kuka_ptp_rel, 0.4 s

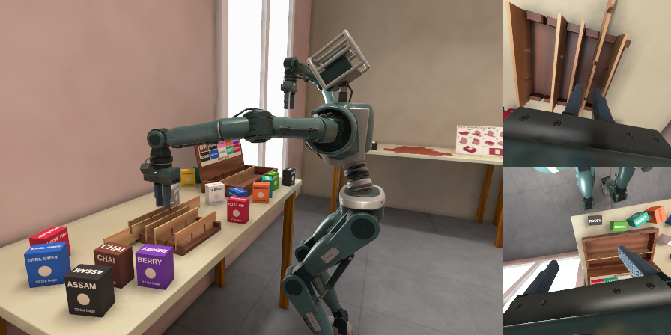R joints 155 46 -110 110 -39 102 -118, 298 -187 400, 0 0 -100, 0 100 0, 110. L joints 100 59 -115 51 -76 80 76, 517 554 91, 1 1 -100, 100 -9 1, 21. Torso joints 347. Base. Camera -45 1246 405, 34 -91 -22, -93 -36 2

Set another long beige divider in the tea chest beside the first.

L: PTP_REL {A1 -2.60, A2 -1.43, A3 0.35, A4 -1.41, A5 0.97, A6 -1.50, A7 -0.87}
